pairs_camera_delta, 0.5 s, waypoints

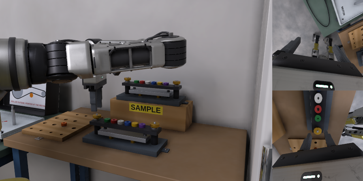R -143 56 891, 0 98 21, -19 21 -96, 42. L -671 -62 796, 0 98 21, 93 -8 35, 110. Base. Camera 347, 0 -98 -21

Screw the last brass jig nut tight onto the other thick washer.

R: position x=+9 y=-80 z=+5 rotation rx=-0.1 ry=+0.2 rz=+0.0 grip=+28 | L: rotation rx=+0.0 ry=-0.9 rz=-0.2 | base forward=+0 left=+0 turn_left=+0.0
